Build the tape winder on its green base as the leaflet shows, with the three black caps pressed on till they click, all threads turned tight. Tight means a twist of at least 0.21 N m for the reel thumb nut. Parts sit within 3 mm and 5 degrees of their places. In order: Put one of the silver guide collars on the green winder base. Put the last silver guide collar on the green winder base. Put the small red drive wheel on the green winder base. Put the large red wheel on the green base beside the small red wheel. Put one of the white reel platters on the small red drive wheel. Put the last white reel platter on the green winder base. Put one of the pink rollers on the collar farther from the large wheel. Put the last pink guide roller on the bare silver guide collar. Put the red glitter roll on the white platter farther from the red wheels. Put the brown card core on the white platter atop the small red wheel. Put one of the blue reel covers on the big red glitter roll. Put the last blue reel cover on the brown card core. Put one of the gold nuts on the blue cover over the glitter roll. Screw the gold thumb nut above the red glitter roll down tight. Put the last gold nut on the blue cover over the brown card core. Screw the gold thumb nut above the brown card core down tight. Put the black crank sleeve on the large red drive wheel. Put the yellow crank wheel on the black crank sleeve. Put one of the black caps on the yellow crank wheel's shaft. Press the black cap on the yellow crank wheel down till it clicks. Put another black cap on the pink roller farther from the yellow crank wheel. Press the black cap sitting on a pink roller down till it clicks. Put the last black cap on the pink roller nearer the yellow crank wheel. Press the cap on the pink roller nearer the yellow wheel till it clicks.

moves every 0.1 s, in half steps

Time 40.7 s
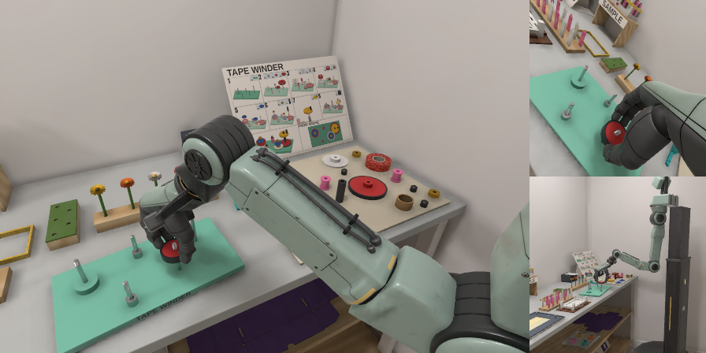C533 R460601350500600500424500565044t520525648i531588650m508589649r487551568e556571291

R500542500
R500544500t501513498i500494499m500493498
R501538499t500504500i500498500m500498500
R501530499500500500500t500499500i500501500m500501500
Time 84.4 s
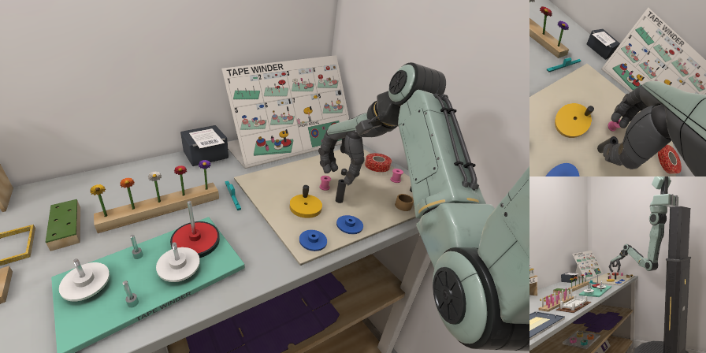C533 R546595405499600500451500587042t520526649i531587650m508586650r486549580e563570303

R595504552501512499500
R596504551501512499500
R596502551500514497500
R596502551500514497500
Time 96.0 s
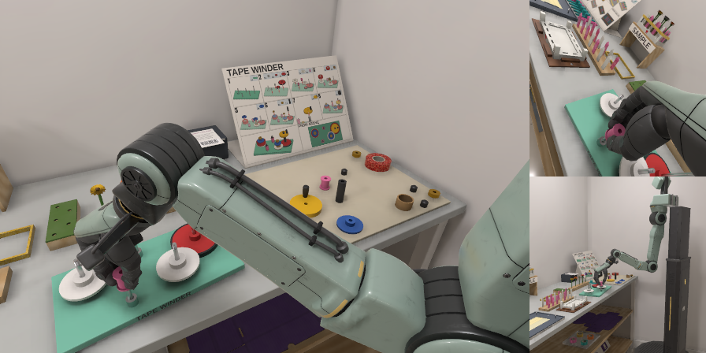C533 R445598332500600500413500549012t520540649i530569650m508571650r487552567e549570292

R501536499t500506498i500497499m500497498
R500542500t500502500i500499500m500499500
R501536499t500499500i500501500m500501500
R503520500
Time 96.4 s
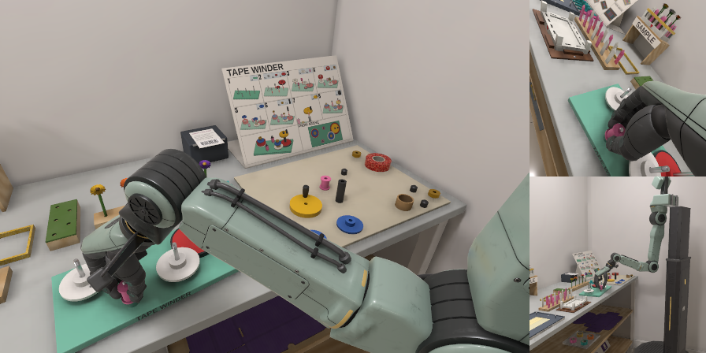C533 R445606331500600500413500549014t520538649i531571651m508572650r487552567e551571291

Rt500499500i499501500m500501500
R500500500t500499500m500501500
Rt500497500i500503500m500503500
Rt500494500i500509499m500507500r500498504
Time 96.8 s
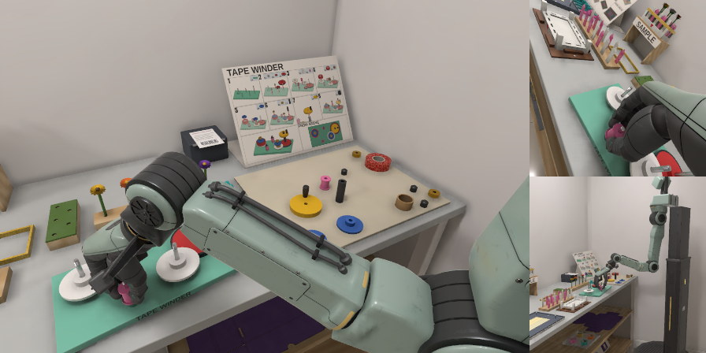C533 R445606332500600500413500549017t519537649i530572651m508574650r487552567e551571291

Rt500491500i500513499m500511499r500498506
Ri500509500m500508500r500499506
Rt500497500i500503500m500503500r500499507
Rr500499506
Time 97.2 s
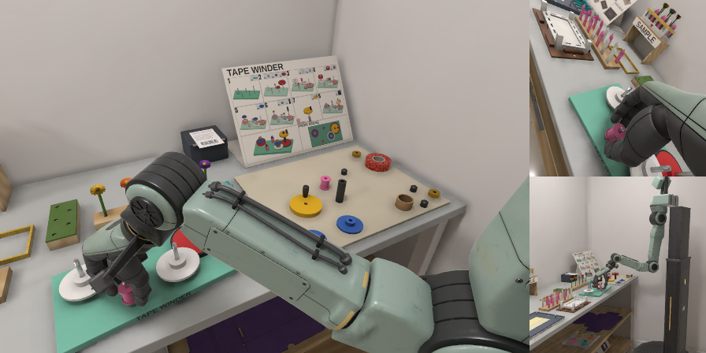C533 R445606332500600500413500549036t519529649i530584650m508584650r487549576e551571291

Rr500499505
hold
hold
R500476500
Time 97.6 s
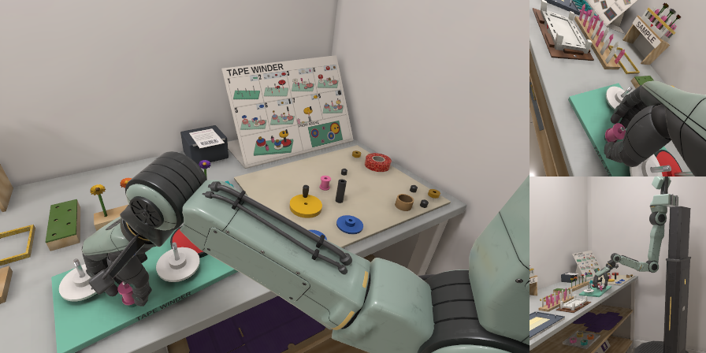C533 R445606332500600500413500549035t519529649i530583650m508583650r487548579e551571291

R501448501
R504420504500502500500
R512408511500506500500t500498500i500502500m500502500
R532416530500512500500t500496500i500503500m500504500
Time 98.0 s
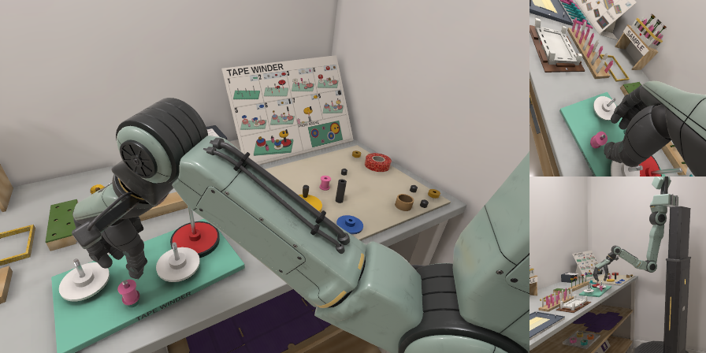C533 R446591333499600500414499551036t519529649i530584650m508584650r487548579e547570293

R555440550500520500500t500497500
R572466565499526499500
R580488571500528497500
R580500574500528497500
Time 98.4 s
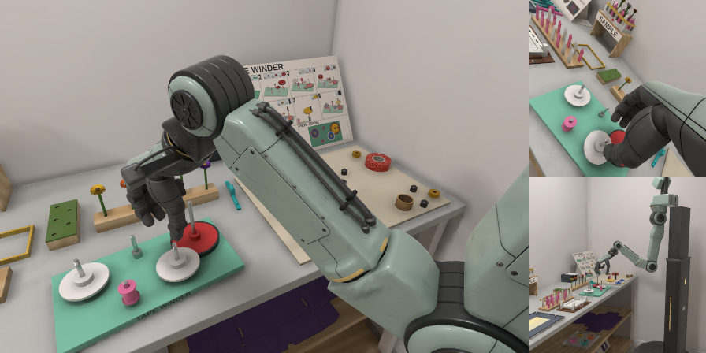C533 R462582347499600500425500567042t519526649i530586650m508587650r487548579e550571294

R580502574501528499500
R581502575501530499500
R582500574501530499500
R582502574501530499500
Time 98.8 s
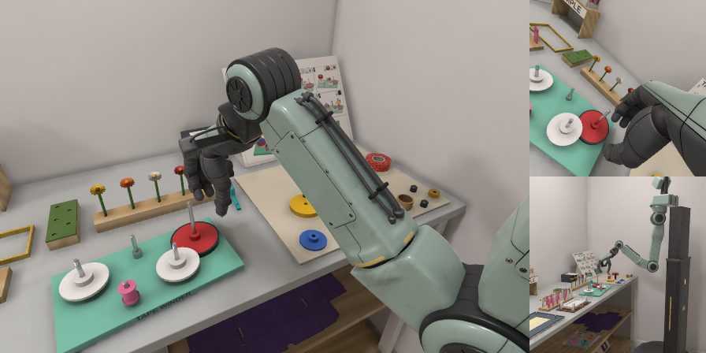C533 R480582363499600500441500581042t519526649i530586650m508587650r487548579e555571293

R581502572500528497500
R580502574500528497500
R580500574501530499500
R581502575501530499500
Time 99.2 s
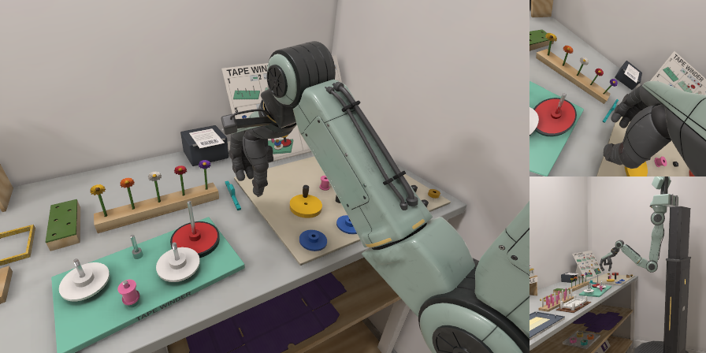C533 R497582379499600500460500592042t519526649i530586650m508587650r487548579e556571294

R582502574501530499500
R581502572501530499500
R580500574501530499500
R581500575501530499500
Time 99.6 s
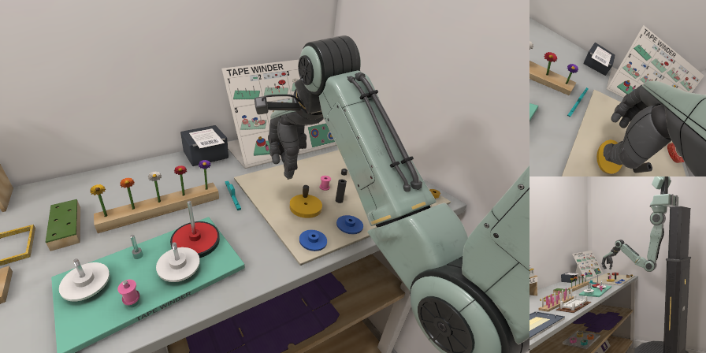C533 R514582395499600500481500598042t519526649i530586650m508587650r487548579e556570299

R581502575500528497500
R581502575500528497500
R581504572501530499500
R578516569501530499500
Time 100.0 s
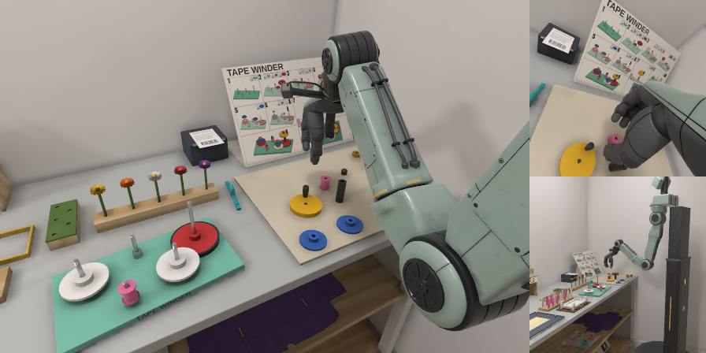C533 R532583411499600499502501600042t519526649i530586650m508587650r487548579e556569308

R573534566501526499500
R557558551501520499500
R537574532501514499500
R519568515
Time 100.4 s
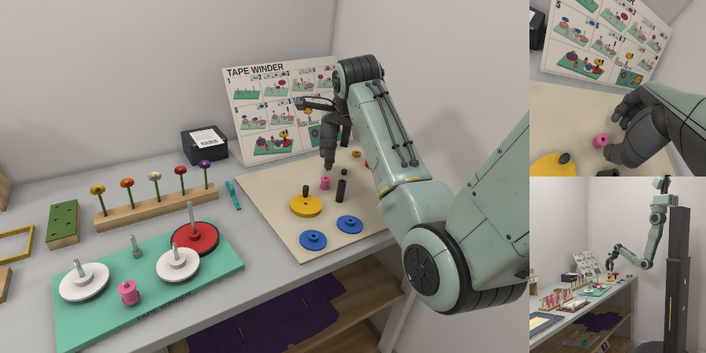C533 R542593420499600499515501599042t519526649i530586650m508587650r487548579e557568312

R507550505
R501526501
R500510500501502499500
hold
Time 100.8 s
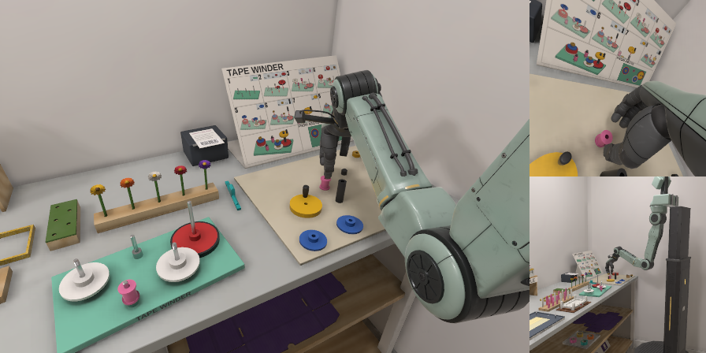C533 R542600421500600500516500599042t519526649i530586650m508587650r487548579e558569310

hold
R499516501t500501500i500499500m500498500
R499532501500498500500
R499540501
